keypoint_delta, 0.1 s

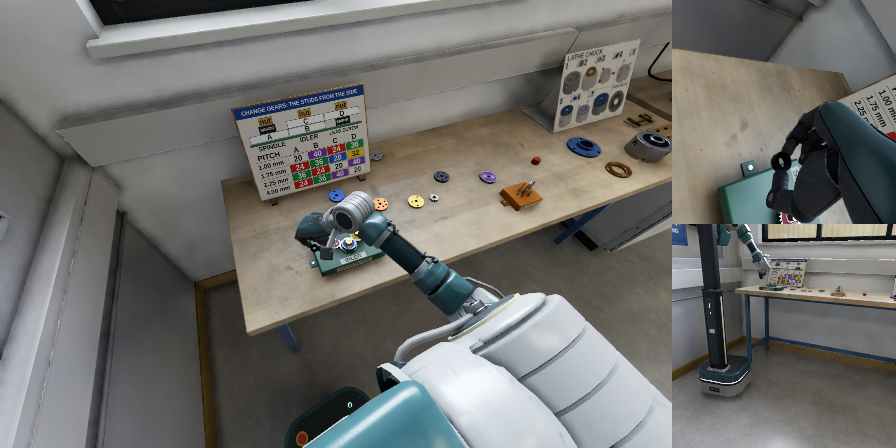R -63 641 381, 1 100 1, -92 1 40, 9, tips 17 27 107, 18 58 108, 6 45 65, -10 42 58, -21 41 52. Base. Head -30 54. Camera 1597, 0 81 59, 100 0 0

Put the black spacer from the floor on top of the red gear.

R512506510491500510505499486t500505498i501494497m500500499r499501499l500500499 E500500
